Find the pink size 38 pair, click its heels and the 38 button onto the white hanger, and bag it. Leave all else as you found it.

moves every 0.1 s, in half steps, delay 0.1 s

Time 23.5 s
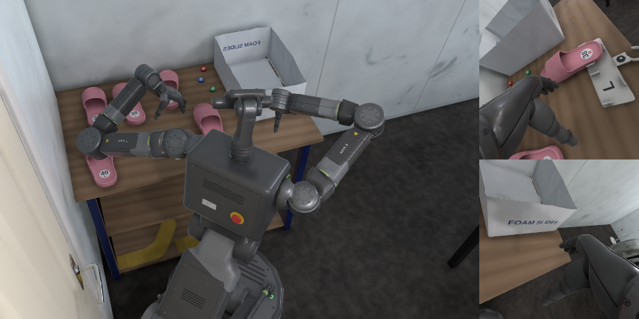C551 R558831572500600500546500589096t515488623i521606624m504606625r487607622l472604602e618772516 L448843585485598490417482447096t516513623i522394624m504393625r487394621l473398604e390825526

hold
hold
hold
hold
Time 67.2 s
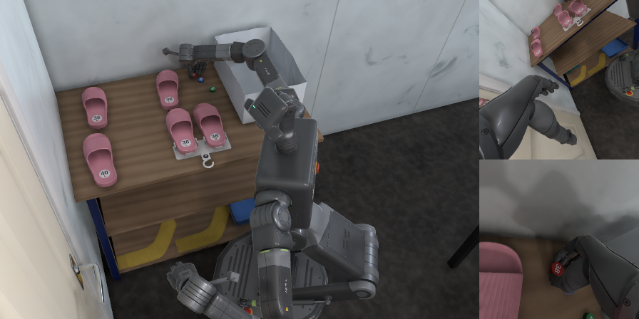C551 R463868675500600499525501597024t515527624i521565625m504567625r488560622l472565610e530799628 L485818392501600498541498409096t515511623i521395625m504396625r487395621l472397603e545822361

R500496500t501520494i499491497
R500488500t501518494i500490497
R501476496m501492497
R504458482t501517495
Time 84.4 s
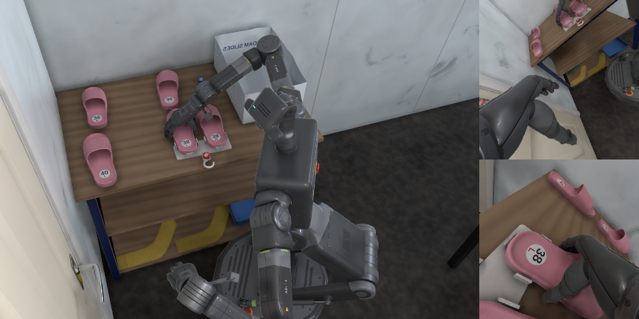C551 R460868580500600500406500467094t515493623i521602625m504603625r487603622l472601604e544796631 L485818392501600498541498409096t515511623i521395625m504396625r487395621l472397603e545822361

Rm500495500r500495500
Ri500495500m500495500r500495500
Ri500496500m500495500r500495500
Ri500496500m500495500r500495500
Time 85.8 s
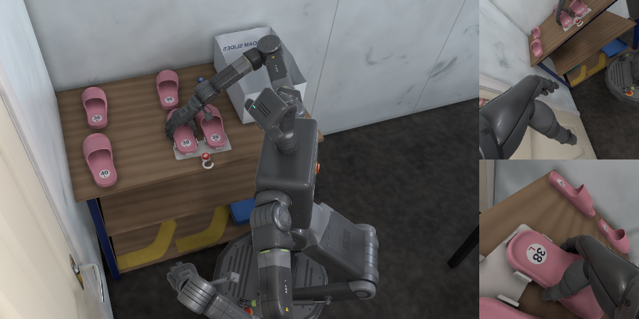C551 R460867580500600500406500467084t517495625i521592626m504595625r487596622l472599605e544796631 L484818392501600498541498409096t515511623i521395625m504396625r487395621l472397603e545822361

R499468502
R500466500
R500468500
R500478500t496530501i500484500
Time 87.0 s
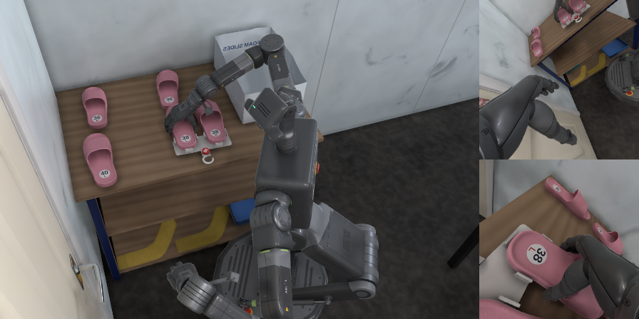C551 R460861580499600500406499467083t514496625i521593625m504595625r488597621l472601604e546795631 L485818392501600498541498409096t515511623i521395625m504396625r487395621l472397603e545822361

hold
hold
R501484502500502500500t499529502l500498501
R503468503500504500500e507488502
R505440505499508498500e516484500
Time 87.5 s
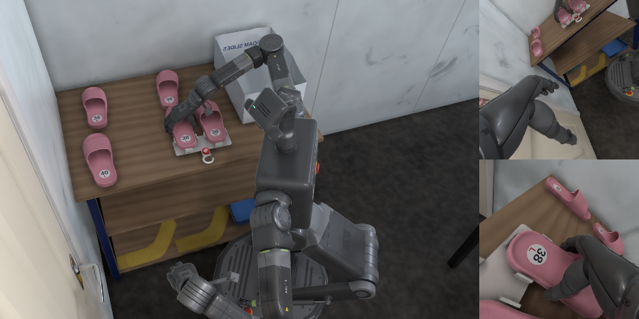C551 R459859580499600500405499468084t514495625i521593625m504595626r488597621l472601604e546794631 L484818392501600498541498409096t515511623i521395625m504396625r487395621l472397603e545822361

R508418508499512498500l500498501e521482501
R511398509499516498500
R511386511502520499500
R513386511501520498500t499531502
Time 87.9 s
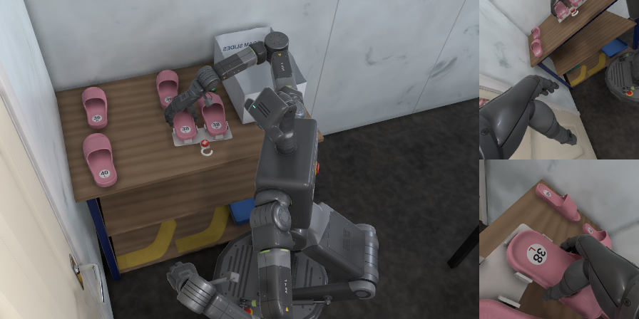C551 R462840582499600500402499478084t515495625i521592625m504595626r488596621l472600605e551791632 L485818392501600498541498409096t515511623i521395625m504396625r487395621l472397603e545822361

R514388513499522498500
R522402521499528498500
R531422529501536498500
R544450542501546498500
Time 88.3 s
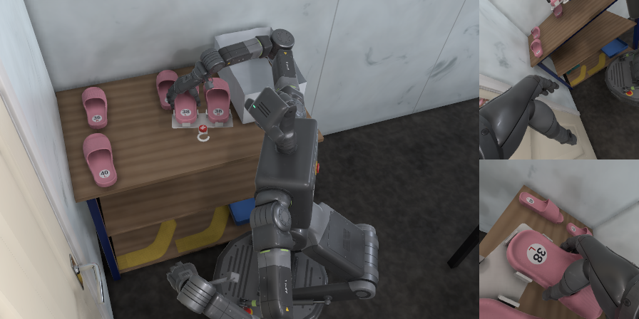C551 R465823585499600500400499493084t516495625i521593625m504595626r488596621l472600605e554788631 L484818392501600498541498409096t515511623i521395625m504396625r487395621l472397603e545822361

R557474551499554498500
R566490561499562498500
R569496562502564499500
R567500563501566498500
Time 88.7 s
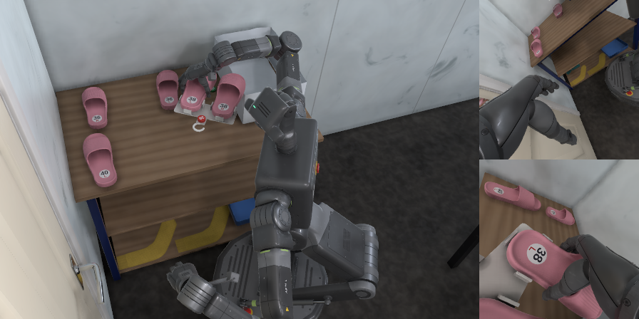C551 R477818595500600500405500531084t516495625i521593625m504595626r488596621l472600605e562794632 L485818392501600498541498409096t515511623i521395625m504396625r487395621l472397603e545822361

R567500563501564498500
R567500563501566498500
R566500559501562498500
R549500545499546498500
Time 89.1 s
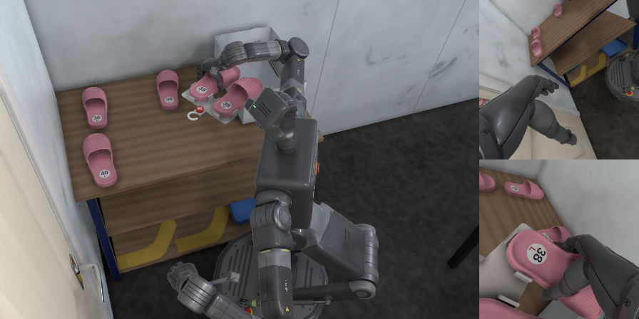C551 R492818608500600501431499573084t516495625i521593625m504595626r488596621l472600605e569800632 L485818392501600498541498409096t515511623i521395625m504396625r487395621l472397603e545822361

R528498528499528498500
R515498517499516496500
R512500513501514496500
R512500513499514498500
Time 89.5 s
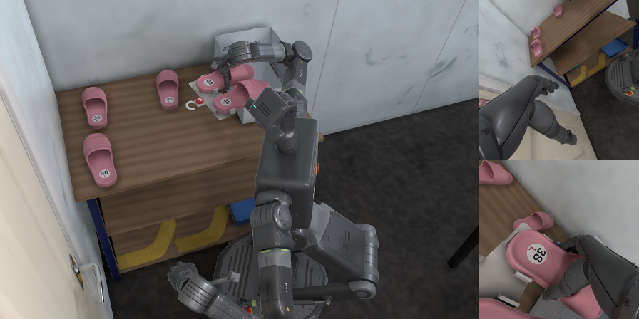C551 R496818612500600501442500582084t516495625i521593625m504595626r488596621l472600605e571802632 L485818392501600498541498409096t515511623i521395625m504396625r487395621l472397603e545822361

R514498513499514498500
R514498513498514499500t497530501r500494501l501499500
R514498515498514499500
R512498515500514500500e514500498 Le499500498
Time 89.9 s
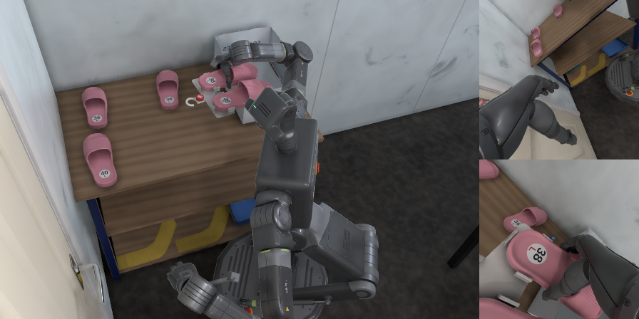C551 R500818615501600500452500588084t516495625i521592625m504595626r487596622l472599605e572803632 L485818392501600498541498409096t515511623i521395625m504396625r487395621l472397603e545822361

R512498513500514500500e516492498 Le499500498
R513500511499512498500e518486497 Le499500498
R511498511498512499500e517490495
R512496513499512498500e515490494
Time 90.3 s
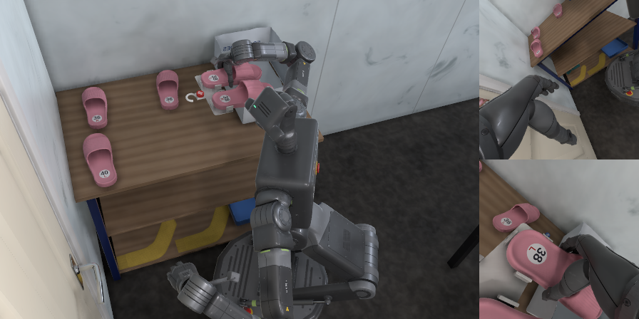C551 R502818617501600501459500591084t516494624i521592625m504595626r487596622l472599605e575801631 L485818392501600498541498409096t515511623i521395625m504396625r487395621l472397603e545822361

R512496513500512500500e515488494
R511498511500512500500e515486494
R511498511498512501500e517488495
R511498511498512499500e514488496
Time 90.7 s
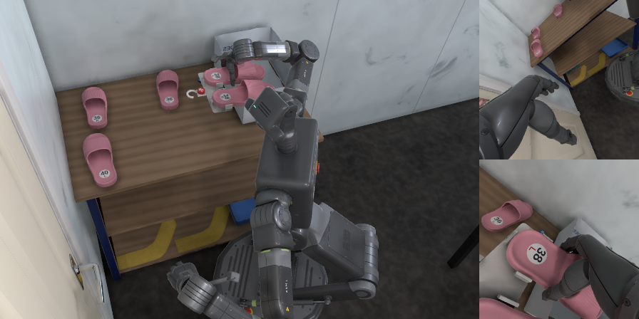C551 R505818620500600501467500594084t516494624i521592625m504595626r487596622l472599605e578798630 L485818392501600498541498409096t515511623i521395625m504396625r487395621l472397603e545822361

R511496511498514499500e514490498
R511496511500514500500e512488497
R522498521500522500500e523482492
R542498538499540498500e542468487
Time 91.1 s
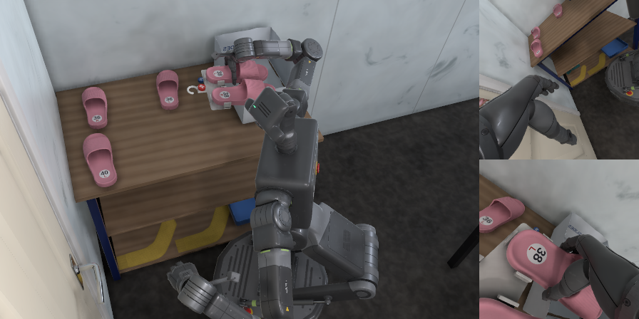C551 R508818623500600501478499597084t516494624i521592625m504595626r487596622l472599605e581796629 L485818392501600498541498409096t515511623i521395625m504396625r487395621l472397603e545822361

R558498555498556499500e554452477
R566496561499564498500e554438471
R569496562500564500500t495530502r501496500l502500500e552430463
R566498561500564500500e545422459
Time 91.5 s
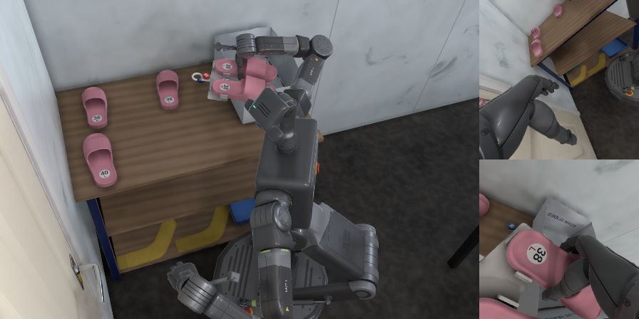C551 R519818632501600500513500599084t516494624i521592625m504594626r487596622l472599605e592784624 L485818392501600498541498409096t515511623i521395625m504396625r487395621l472397603e545822361

R566498561500564500500e535414453
R564496559499566498500l500501499e520408453
R563494557499564498500e505408451
R564494559498566501500t499530502i499484501r500494501e491410453
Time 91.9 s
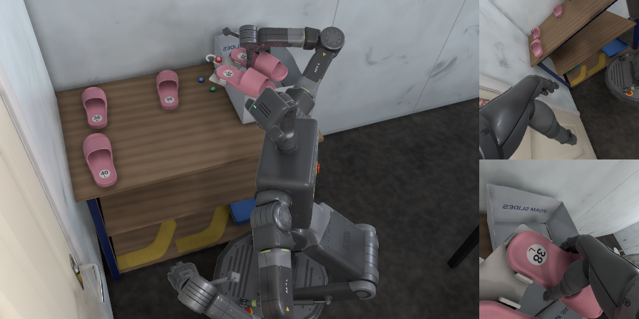C551 R534818646501600500559500581084t514494624i521592625m505595626r488597622l473600604e596767615 L485818392501600498541498409096t515511623i521395625m504396625r487395621l472397603e545822361

R564496559500564500500e486428462
R561494558500564500500e479446475
R555496551500558500500e475462484
R544496542500546500500r501496500l500500501e481478493
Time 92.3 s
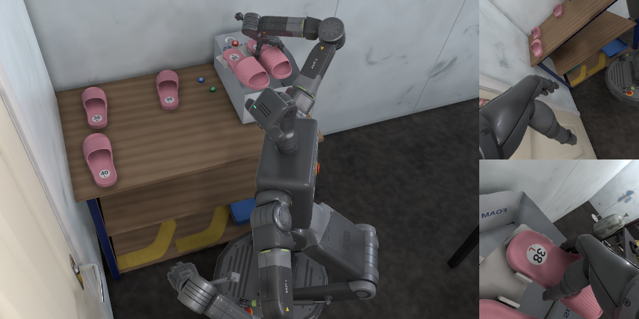C551 R547818657501600499587500549084t515494625i521592626m504595626r487596622l473600605e592755609 L485818392501600498541498409096t515511623i521395625m504396625r487395621l472397603e545822361

R531496529500532500500
R516496514
Rt499530501l499503499
Rt500530501r500494501l500492504
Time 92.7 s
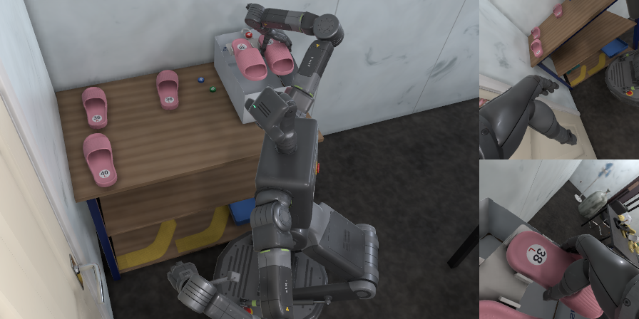C551 R551818661501600499593500536084t514495625i521592626m504595626r488597622l473599605e590754609 L485818392501600498541498409096t515511623i521395625m504396625r487395621l472397603e545822361

Rl500496502
R496496499501500502500i500483500l500501500
Rl501499500
hold
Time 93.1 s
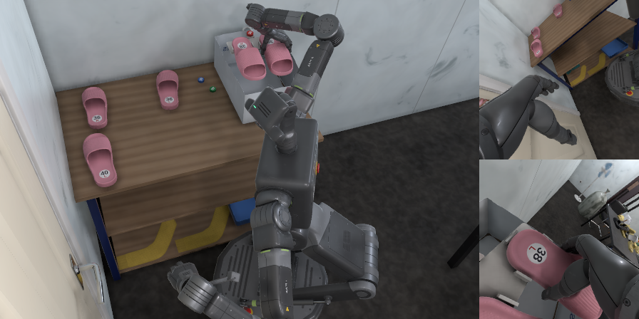C551 R551818661501600499593500536084t517495625i521592626m504594626r487596622l472599605e591754609 L485818392501600498541498409096t515511623i521395625m504396625r487395621l472397603e545822361

hold
hold
R498504499t495531501r501497500
R498512499498498501500
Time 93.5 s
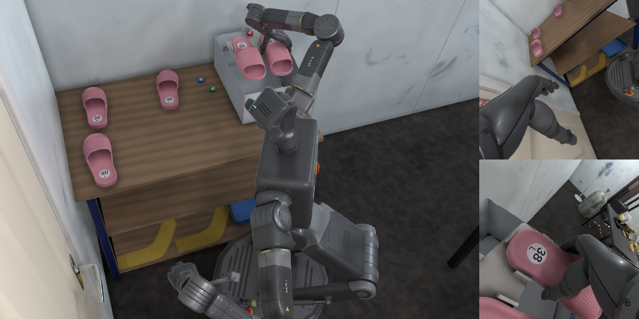C551 R551818661501600499593500536084t517494624i521592626m505594626r488595622l472598606e591754609 L485818392501600498541498409096t515511623i521395625m504396625r487395621l472397603e545822361

R498532499496496501500
R498550499496494501500
R498572499
R498586501t494531501l502499500
